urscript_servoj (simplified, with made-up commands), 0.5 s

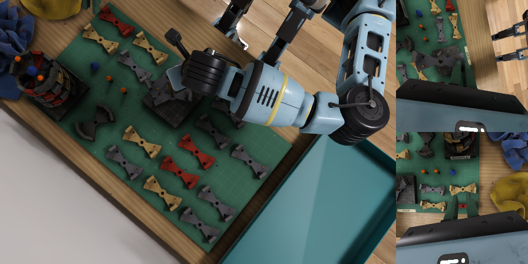R joints 137 69 -90 128 85 -81 -132, 481 -289 161, 42 9 -90, 20 -98 0, 18. L joints 138 27 -87 95 -56 82 -47, 467 28 216, -18 -38 -91, -89 45 -1, 7. Torso joints 346. Base. Camera 689 250 1080, -14 -12 -98, -63 77 -1
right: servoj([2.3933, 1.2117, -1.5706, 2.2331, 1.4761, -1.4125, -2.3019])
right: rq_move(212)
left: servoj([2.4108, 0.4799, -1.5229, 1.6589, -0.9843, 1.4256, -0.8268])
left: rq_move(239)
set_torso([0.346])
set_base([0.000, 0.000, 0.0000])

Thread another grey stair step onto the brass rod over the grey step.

left: servoj([2.3818, 0.4887, -1.5347, 1.6816, -1.0120, 1.3974, -0.8278])
left: rq_move(255)
set_base([0.000, 0.000, -0.0001])
